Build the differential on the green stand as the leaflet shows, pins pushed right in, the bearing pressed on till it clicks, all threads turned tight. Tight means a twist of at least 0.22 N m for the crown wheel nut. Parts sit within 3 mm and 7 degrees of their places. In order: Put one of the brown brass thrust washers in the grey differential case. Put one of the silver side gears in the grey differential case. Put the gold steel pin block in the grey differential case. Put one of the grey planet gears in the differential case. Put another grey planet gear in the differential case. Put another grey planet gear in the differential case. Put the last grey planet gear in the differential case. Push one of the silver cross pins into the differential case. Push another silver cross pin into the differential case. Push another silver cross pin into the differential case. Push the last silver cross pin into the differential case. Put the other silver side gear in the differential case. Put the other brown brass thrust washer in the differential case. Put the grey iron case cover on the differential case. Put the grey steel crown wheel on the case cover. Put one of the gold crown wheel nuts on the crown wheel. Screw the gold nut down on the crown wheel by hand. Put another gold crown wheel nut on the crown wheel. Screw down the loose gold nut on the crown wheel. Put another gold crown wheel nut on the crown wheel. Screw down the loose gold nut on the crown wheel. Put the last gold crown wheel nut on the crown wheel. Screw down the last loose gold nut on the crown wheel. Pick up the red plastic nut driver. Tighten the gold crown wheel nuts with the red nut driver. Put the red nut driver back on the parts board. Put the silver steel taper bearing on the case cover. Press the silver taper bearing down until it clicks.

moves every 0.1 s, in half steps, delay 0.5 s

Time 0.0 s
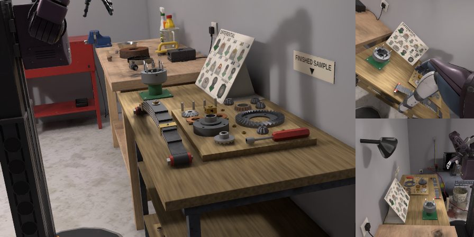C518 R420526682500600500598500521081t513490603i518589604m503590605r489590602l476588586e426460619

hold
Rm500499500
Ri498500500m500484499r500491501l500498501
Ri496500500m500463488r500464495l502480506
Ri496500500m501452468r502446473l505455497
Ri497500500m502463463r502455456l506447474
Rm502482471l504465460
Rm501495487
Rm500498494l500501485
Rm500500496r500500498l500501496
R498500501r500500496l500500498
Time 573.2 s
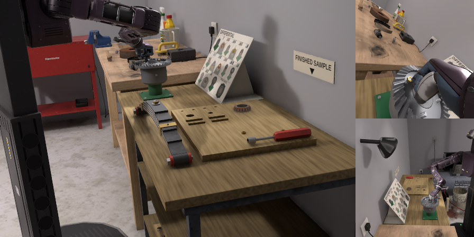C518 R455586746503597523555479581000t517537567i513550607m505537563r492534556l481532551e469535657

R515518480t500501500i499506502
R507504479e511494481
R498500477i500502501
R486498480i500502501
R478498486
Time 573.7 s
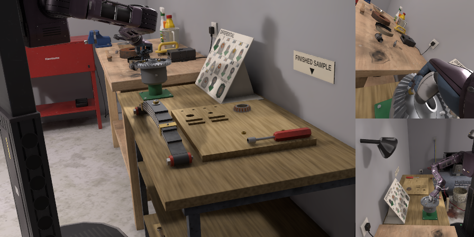C518 R455586751502597524553479582000t517536568i515538604m505537563r492534556l481532551e467535659

R474498497i500497499
R470498508i501494498
R469488510i501492498
R473480513i502491497
R483480530i502489497
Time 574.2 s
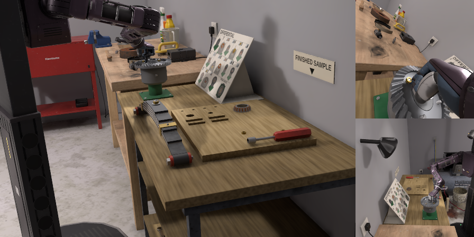C518 R456587746503597524554479582000t517537568i514546606m505537563r492534556l481532551e469535656

R494486543i502487496
R504506527i502488496
R512518506i500498499
R514520487i500501500
R516520479
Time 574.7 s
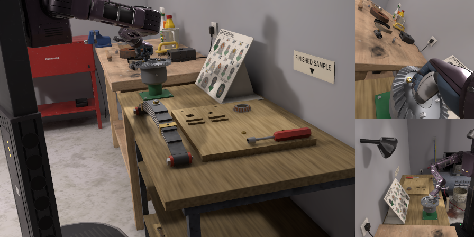C518 R454585748503597524554479581000t517537568i513547606m505537563r492534556l481532551e468534658

R512508479e510496480
R499500476i500499500
R485498478
R478498486i500498500
R475500499i500497499
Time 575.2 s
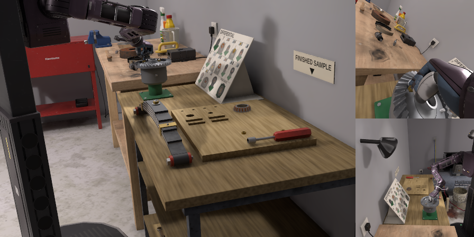C518 R456587750503597524553479582000t517537568i515540604m505537563r492534556l481532551e468536659

R470498508i501495499
R470490512i501496499
R473480517i501495498
R484478532i501494498
R493480546i501494498
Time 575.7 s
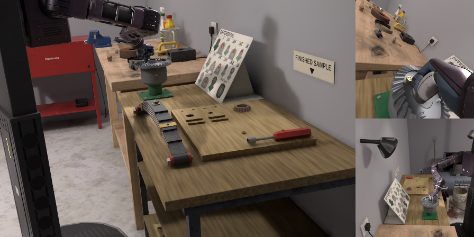C518 R456587746503597524554479581000t517537568i514543605m505537563r492534556l481532551e469536656

R492492539i501495498
R498516514i501495498
R511518490i500499500e506502488
R515510480
R511500477
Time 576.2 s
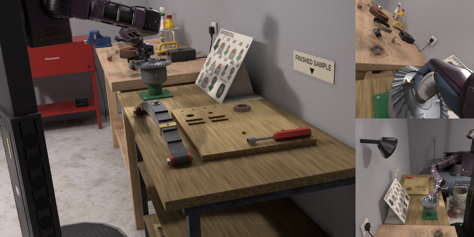C518 R456585749503597524554479582000t517537568i514541605m505537563r492534556l481532551e468534659

R499498476i500499500
R488498479
R478498486
R472498498
R471498509
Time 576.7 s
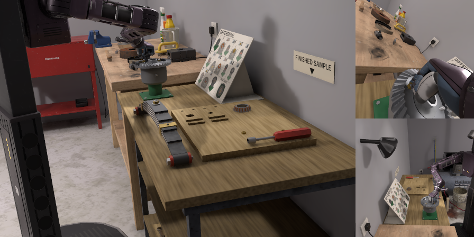C518 R457587749503597524553479582000t517537568i514541605m505537563r492534556l481532551e468535658

R471490514
R473480517
R487478533
R513488540i500501500
R518496524i500501500
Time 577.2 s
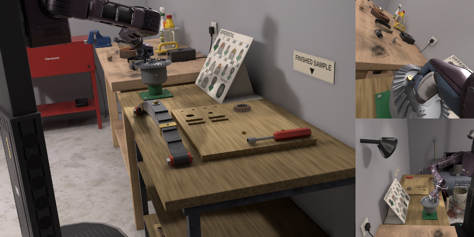C518 R455587745503597523554479581000t517537568i514541605m505537563r492534556l481532551e469536656

R510498506
hold
hold
hold
hold
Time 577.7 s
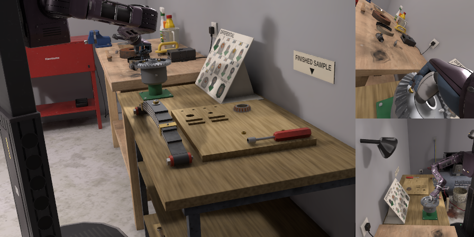C518 R454584752503597523553479582000t517537567i515538604m505537563r492534556l481532551e467534661

hold
R496502502
hold
hold
R497498499
